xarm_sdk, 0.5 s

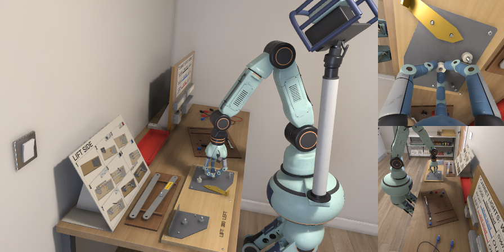R 324 123 56, 0 0 -100, 96 -27 0, 16, tips 0 -16 145, 14 8 145, -14 8 145. Base. Camera 247 1396 784, 15 -91 -38, -98 -20 9
arm.set_servo_cartesian([324.4, 123.0, 56.5, -179.7, 0.0, 74.5])
arm.set_gripper_position(96)
arm.move_thumb(0.0, -16.0, 145.3)
arm.move_index(13.5, 7.9, 145.0)
arm.move_middle(-14.3, 7.9, 145.5)
base.move(0.0, 0.0, 0.0)

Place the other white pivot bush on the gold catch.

arm.set_servo_cartesian([324.4, 123.0, 44.1, -179.7, 0.0, 74.5])
arm.set_gripper_position(6)
arm.move_thumb(0.0, -7.9, 141.6)
arm.move_index(3.6, 2.3, 140.1)
arm.move_middle(-3.4, 2.0, 139.3)
base.move(-0.1, 0.0, 0.0)
